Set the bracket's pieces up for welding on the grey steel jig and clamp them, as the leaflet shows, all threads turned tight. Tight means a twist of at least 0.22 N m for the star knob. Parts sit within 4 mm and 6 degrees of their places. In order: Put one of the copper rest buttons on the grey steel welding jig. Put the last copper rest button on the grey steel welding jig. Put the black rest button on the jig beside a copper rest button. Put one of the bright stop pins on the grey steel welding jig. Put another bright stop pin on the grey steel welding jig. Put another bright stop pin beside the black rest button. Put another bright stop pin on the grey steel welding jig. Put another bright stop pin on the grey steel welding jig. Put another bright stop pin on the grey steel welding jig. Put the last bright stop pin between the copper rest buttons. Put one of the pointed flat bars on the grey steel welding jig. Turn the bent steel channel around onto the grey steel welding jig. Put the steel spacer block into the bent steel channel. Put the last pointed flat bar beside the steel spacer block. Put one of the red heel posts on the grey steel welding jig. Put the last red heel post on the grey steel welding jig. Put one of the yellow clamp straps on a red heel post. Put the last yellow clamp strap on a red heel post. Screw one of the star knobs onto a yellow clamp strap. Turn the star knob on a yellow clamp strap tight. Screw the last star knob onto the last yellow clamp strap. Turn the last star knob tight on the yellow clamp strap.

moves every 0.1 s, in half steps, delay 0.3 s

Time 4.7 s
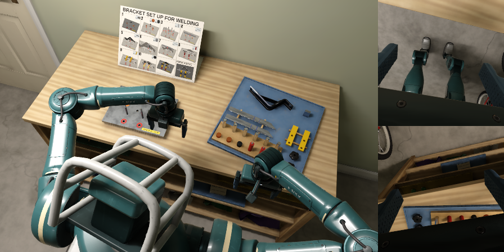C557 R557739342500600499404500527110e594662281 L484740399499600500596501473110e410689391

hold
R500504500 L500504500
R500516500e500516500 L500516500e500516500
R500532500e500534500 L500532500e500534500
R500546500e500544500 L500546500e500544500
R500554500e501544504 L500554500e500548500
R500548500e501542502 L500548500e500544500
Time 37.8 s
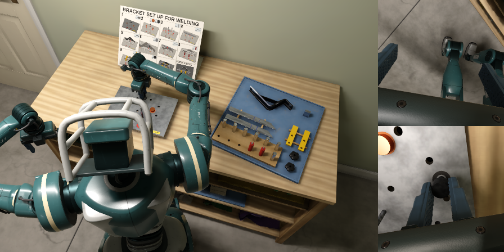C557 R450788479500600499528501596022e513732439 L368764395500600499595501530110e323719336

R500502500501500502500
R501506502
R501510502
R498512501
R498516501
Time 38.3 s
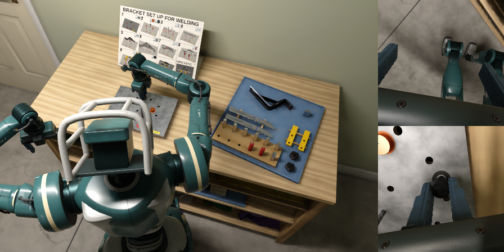C557 R450789479500600499528501596022e513732439 L368764395500600499595501530110e323719336

R500516500
R500510500
hold
R500500500500498500500
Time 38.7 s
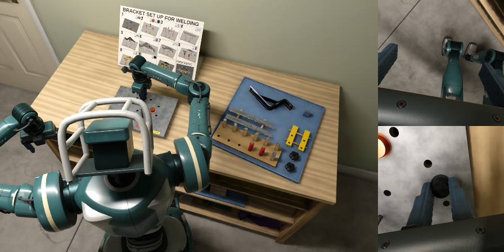C557 R450792479500600499528501596022e513734439 L368764395500600499595501530110e323719336

hold
hold
R500500500500500500510
hold
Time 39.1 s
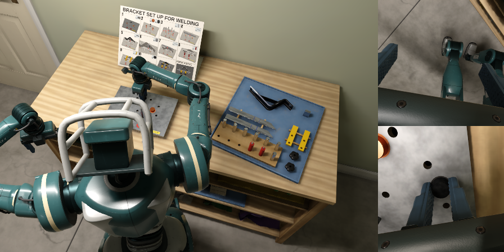C557 R450792479500600499527501596022e513734439 L368764395500600499595501530110e323719336

hold
hold
hold
hold
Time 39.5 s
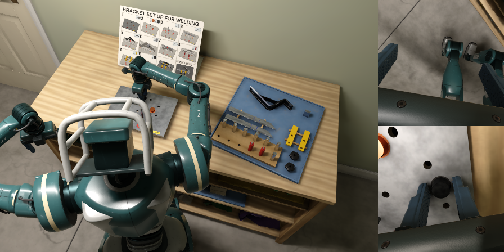C557 R450792479500600499527501596032e513734439 L368764395500600499595501530110e323719336

R500480500
R502456499
R504432499
R515418494501502502496
R549426482
R584448468500504500500
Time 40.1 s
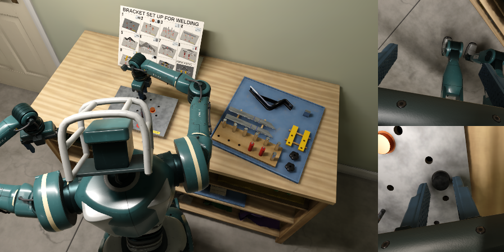C557 R450786479500600500527501596032e513732439 L368764395500600499595501530110e323719336

R609476458498508499500
R617496452498508499500
R623506450498508501500e622502453
R623508450500508500500e618498439
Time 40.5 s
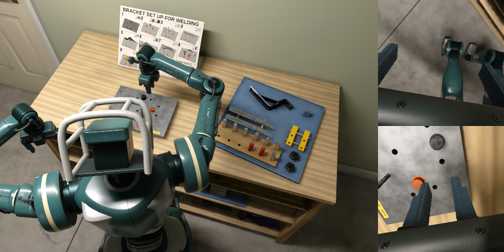C557 R463772474499600500530500596028e525726438 L368764395500600499595501530110e323719336

R623508450499508498500
R623506450498508499500
R625508450498508499500
R625508450498506499500
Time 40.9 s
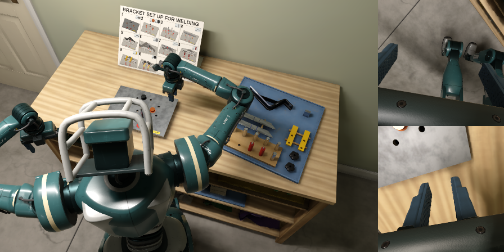C557 R489773463499600501535500594028e551726427 L368764395500600499595500530110e323719336

R623508450498506501500
R623506450500508500500
R619508451499508498500
R608512457498506499500
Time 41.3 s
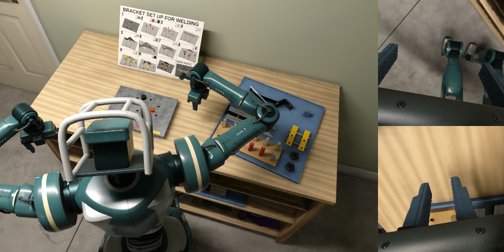C557 R516774452499600500540500592028e572726408 L368764395500600499595500530110e323719336

R579530469498504499500
R543546483499504498500
R519548493
R505538496500500500500
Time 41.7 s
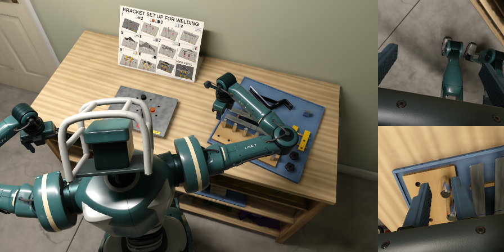C557 R540776442499600500545501589028e584725383 L368764395500600499595501530110e323719336

R500522500
hold
hold
hold
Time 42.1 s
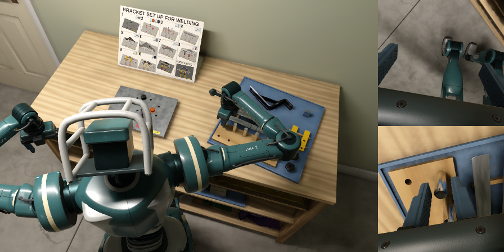C557 R544786440499600499546501589028e585724378 L368764395500600499595501530110e323719336

R500500500500500500472
hold
hold
hold
hold
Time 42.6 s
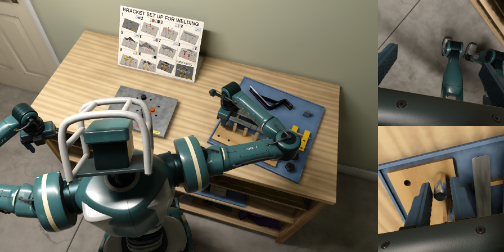C557 R544786440499600500546501589021e585724378 L368764395500600499595501530110e323719336

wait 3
R500482500
R500460500
R496434501
R488420503
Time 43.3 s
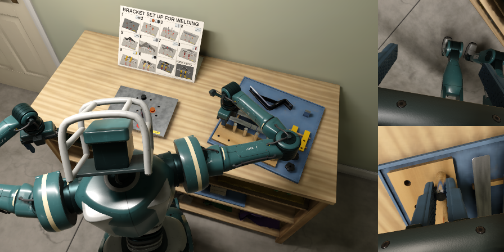C557 R544786440499600499546501589015e585724378 L368764395500600499595501530110e323719336

R459422510500498500500
R428434518500496500500
R401460524499496498500
R385484529500496500500e453500603
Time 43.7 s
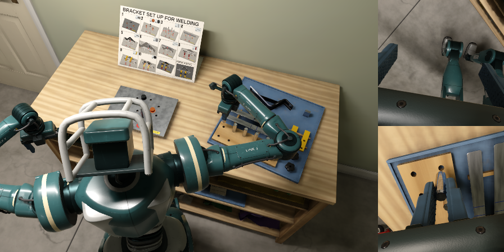C557 R543773441499600500546500589015e585724379 L368764395500600499595501530110e323719336

R380494530500494500500e442496604 Le502494499
R378496531500494500500e433494600 Le501506502
R378494531500494500500
R380496530501494502500
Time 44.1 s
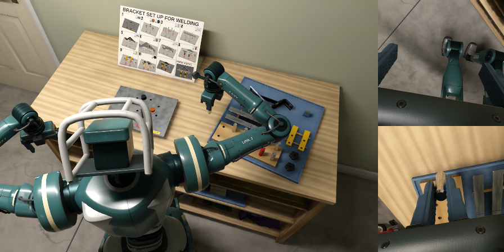C557 R523764446500600500543500590015e578725398 L368764395500600499595501530110e323718336

R382498530501494502500
R380496530501494502500
R378496531500494500500
R378496531
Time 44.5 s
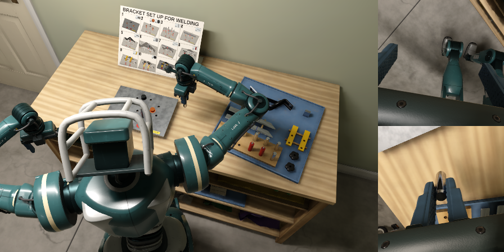C557 R496763453500600499539500592015e561724419 L368764395500600499595501530110e323719336

R380496530502496501500e387488543
R380496530502494501500e388482530
R380496532502494501500
R378496533501494502500 L500500500
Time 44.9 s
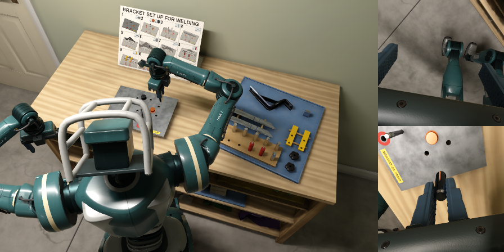C557 R470762460501600499536501593015e538723434 L368764395499600499595501530110e323719336

R380494532500494500500
R384502531502494499500
R398526527502494501500
R419554523
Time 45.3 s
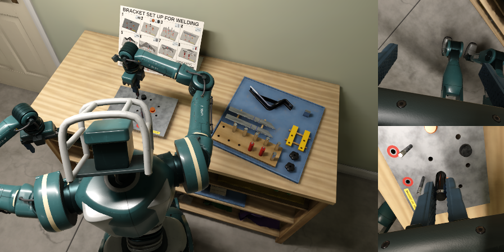C557 R443761467500600499532501595015e511719439 L368764395500600499595501530110e323719336

R452572516502498501500
R484576509
R500562506
R503542503
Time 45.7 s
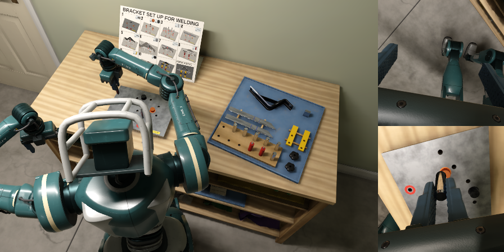C557 R421767472501600499528501596015e485720435 L368764395500600499595501530110e323719336

R502520501
R500506500
R500500500
hold
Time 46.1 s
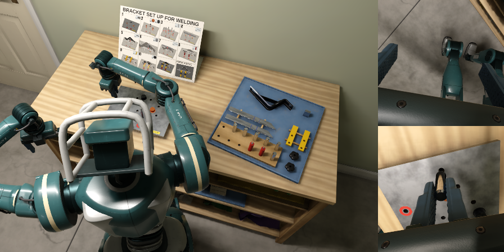C557 R419780473501600500528500596015e483727434 L368764395500600499595501530110e323719336

hold
R502502501
R502506501499498502500
R502510499
R500512500
R500516500
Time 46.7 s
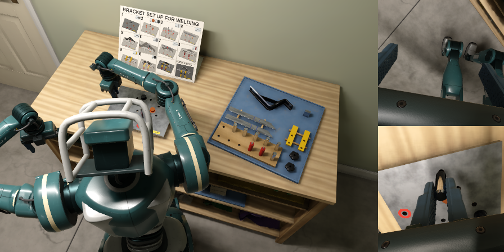C557 R419781473500600500528500596015e483727434 L368764395500600499595501530110e323719336

R500518500
hold
R500502500
hold
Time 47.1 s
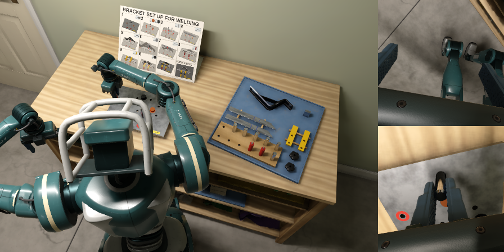C557 R419784473499600499527501596015e484729435 L368764395500600499595501530110e323719336

hold
R500502500500500500510
hold
hold
hold
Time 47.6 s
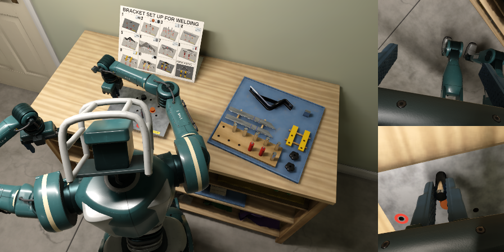C557 R419785473499600500527500596015e484730435 L368764395500600499595501530110e323719336

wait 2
R502482499
R506462498
R521444494
R543440490500502500503
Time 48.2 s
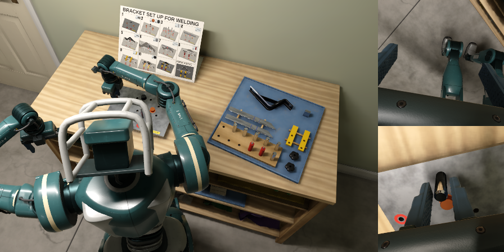C557 R419785473499600500527501596025e484730435 L368764395500600499595501530110e323719336

R576456482498504501500
R602480473498504501500
R616496469500504500500
R621504465499506498500
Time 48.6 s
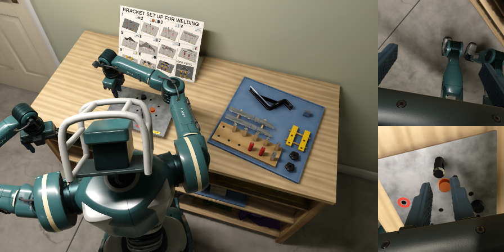C557 R424774472499600500528500596025e490725437 L368764395500600499595501530110e323719336

R619506466498506499500
R620506468498504499500
R622506467498504499500
R621506465498506499500
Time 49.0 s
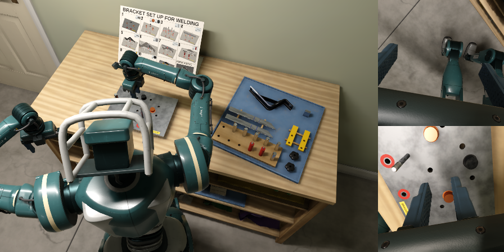C557 R448772465499600500531500595028e518725439 L368764395500600499595500530110e323719336

R621504465498506499500
R620504468498506501500
R620506468
R622506467499504498500
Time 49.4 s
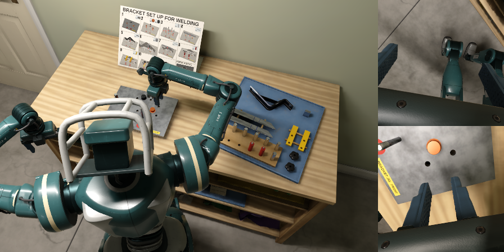C557 R474773458499600500535500594028e544726431 L368764395500600499595500530110e323719336

R622504467499506498500
R620504468498506499500
R619506466498506499500
R620506468
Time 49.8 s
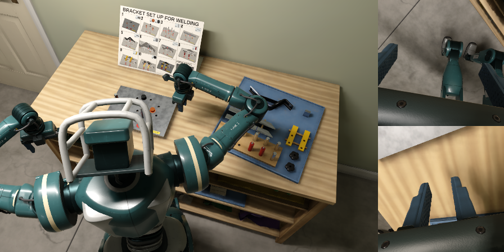C557 R500774450499600500538500593028e566727415 L368764395500600499595500530110e323719336

R620504468499504498500
R617504466499506498500
R612506468500506500500
R602512473500504500500e516496418
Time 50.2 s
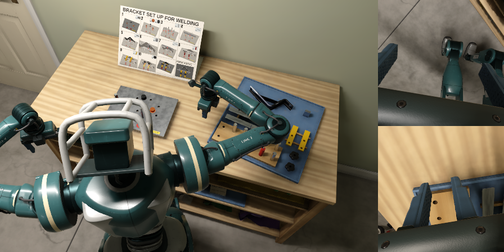C557 R526775443499600499542501591028e581726392 L368764395500600499595500530110e323719336

R568528483499502498500
R535546492499502498500
R513546496
R504536499
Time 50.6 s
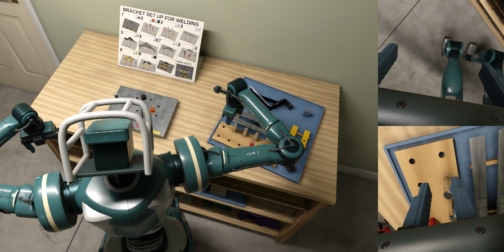C557 R551776436499600499545501589028e587724370 L368764395500600499595501530110e323719336

R500520500
hold
hold
hold
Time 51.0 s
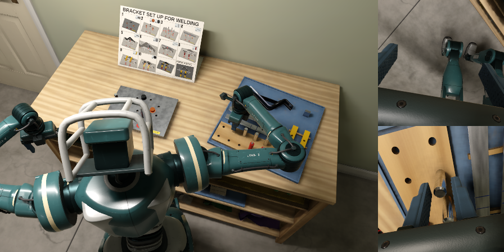C557 R555785435500600499546501589028e587723367 L368764395500600499595501530110e323719336

R500500500500500500472
hold
hold
hold
hold
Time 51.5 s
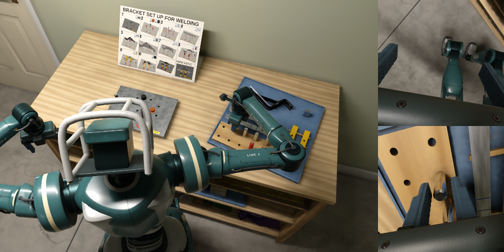C557 R555786435500600499546501589024e587723368 L368764395500600499595501530110e323719336

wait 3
R500482500
R498458501
R496434501
R488420503
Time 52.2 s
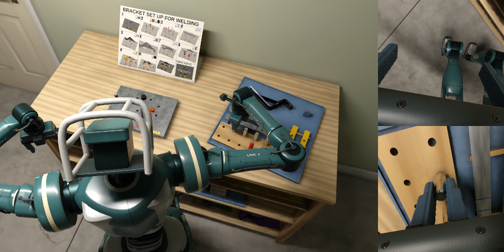C557 R555786435500600499546501589015e587723368 L368764395500600499595501530110e323719336

R458420512500498500500
R426434523500496500500
R401462532500496500500
R386484537500496500500
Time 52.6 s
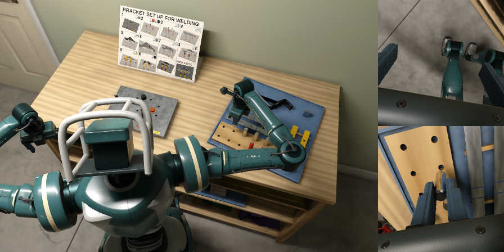C557 R554773435500600499546501589015e587723368 L368764395500600499595501530110e323719336

R378496539500494500500
R378496539500494500500
R378496539501494502500e437498607 Le499500498
R378496539501494502500
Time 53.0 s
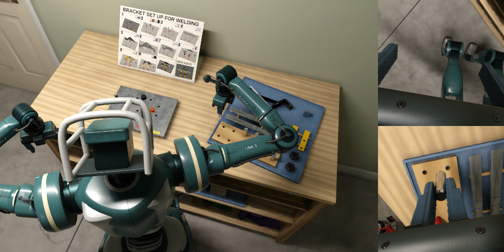C557 R534764441500600499543500590015e583724387 L368764395500600499595501530110e323719336

R380494539501494502500
R380496539501494502500
R380496539
R378496539502496499500
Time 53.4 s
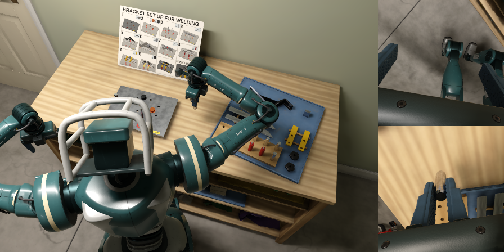C557 R508763450500600499539501592015e569725412 L368764395499600499595501530110e323719336

R380496539502494499500
R380496539502494501500e390486546
R380496539501494502500
R380494539501494502500
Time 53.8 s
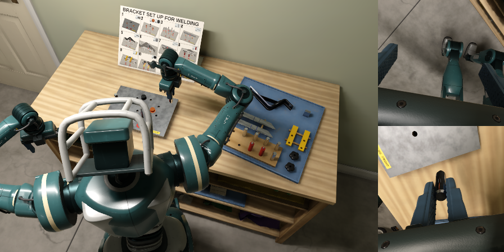C557 R481762459501600499536501593015e547725429 L368764395499600499595501530110e323719336

R381496540502494501500
R382502540502494501500
R397526534
R417552528502496499500
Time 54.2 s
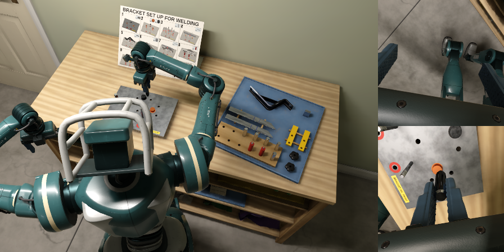C557 R454761467500600499531501595015e521722438 L368764395499600499595501530110e323719336

R452572520
R484576511
R501564504
R502544501
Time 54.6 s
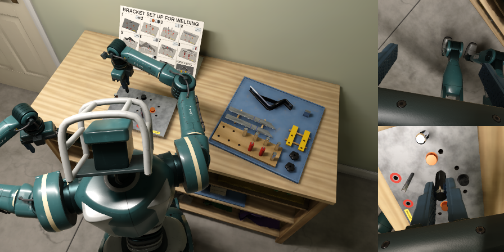C557 R432767474501600499528501596015e496722438 L368764395499600499595501530110e323719336

R501522502
hold
hold
hold
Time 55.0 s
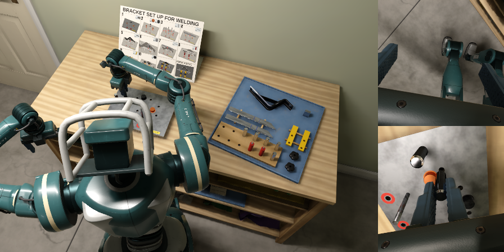C557 R429780476501600500528500596015e494728437 L368764395500600499595501530110e323719336

R502502499
R502504501
R502510501
R502512499499500502500
R500516500
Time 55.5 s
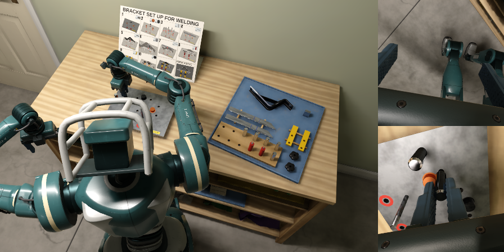C557 R430781476501600500528500596015e494729437 L368764395500600499595501530110e323719336

R500516500500500500500
R500510500
hold
hold
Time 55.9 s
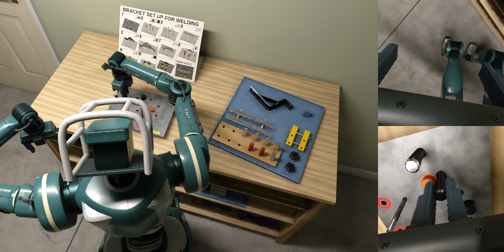C557 R430784476499600499528501596015e495731438 L368764395500600499595501530110e323719336

R500500500500500500510
hold
hold
hold
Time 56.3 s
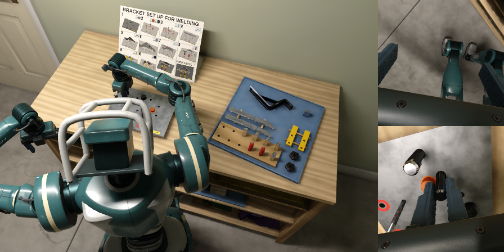C557 R430785476500600499528501596015e494731437 L368764395500600499595501530110e323719336

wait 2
R502482499
R506462498
R521444494
R544440485500502500503
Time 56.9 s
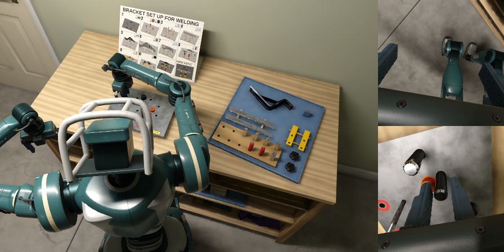C557 R430785476500600499528501596025e494731437 L368764395500600499595501530110e323719336

R576456474500504500500
R604482464498504501500
R618496462498504501500
R620502461498504501500
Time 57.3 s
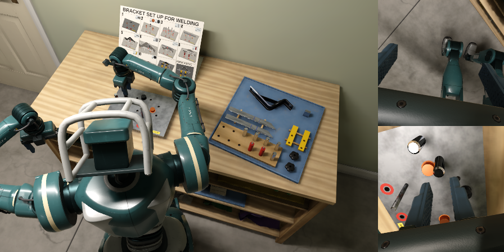C557 R435774474500600500528500596028e501726439 L368764395500600499595501530110e323719336

R619506460498506499500
R619506458498506499500
R619506460500504500500
R621506459500504500500
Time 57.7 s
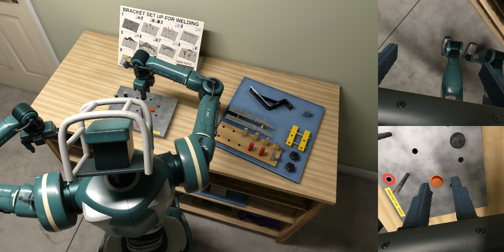C557 R459772466499600500531500595028e528727437 L368764395500600499595500530110e323719336

R621506459498506499500
R619504460498506499500
R619504460498504499500
R619506460498504499500
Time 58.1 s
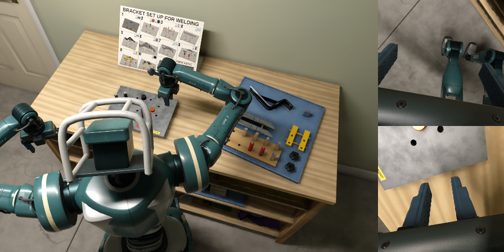C557 R485773457499600500535500594028e553728426 L368764395500600499595500530110e323719336

R619506460500506500500
R619504460500506500500
R619504460
R618504462498504499500
